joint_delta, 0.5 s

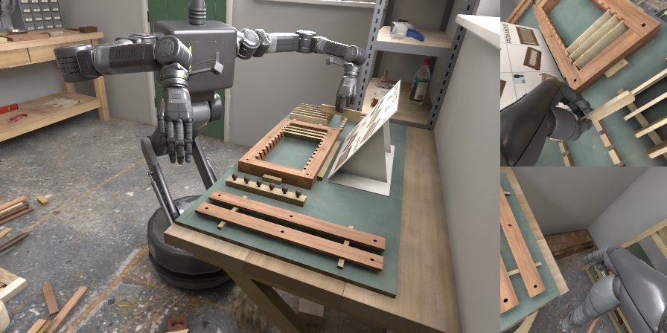R joints 97 54 -81 92 -121 82 -118, 591 -334 986, 0 0 -100, 91 -41 0, 96, tips 15 -12 123, 21 106 124, 4 106 125, -13 107 122, -28 104 102. L joints 51 91 -48 94 108 -75 -59, 371 503 890, -12 23 -96, -48 83 26, 0, tips 15 -40 124, 25 -55 125, 6 -56 126, -10 -42 56, -22 -41 52. Torso joints 241. Base. Camera 1270 -648 1333, -70 53 -47, 58 81 5

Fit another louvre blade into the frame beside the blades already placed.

L540373527670327423783499t507457474i494521489m498523486r500500499l501501501
